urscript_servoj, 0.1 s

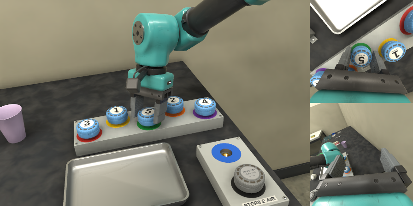R joints 0 7 142 7 -52 161, 522 -341 307, 99 -5 -15, -6 -99 -8, 94. L joints -31 69 69 -37 61 -60, 720 -103 59, 11 24 -97, 91 -42 0, 51. Camera 624 459 442, 12 -84 -53, -99 -10 -6
servoj([0.0039, 0.1179, 2.4752, 0.1229, -0.9018, 2.8050]) # right
rq_move(0) # right
servoj([-0.5448, 1.2051, 1.2090, -0.6511, 1.0596, -1.0517]) # left
rq_move(118) # left

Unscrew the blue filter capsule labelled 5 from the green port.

servoj([0.0042, 0.1175, 2.4757, 0.1219, -0.9020, 2.8056]) # right
servoj([-0.5387, 1.2636, 1.0556, -0.5409, 1.2273, -0.6594]) # left
rq_move(143) # left
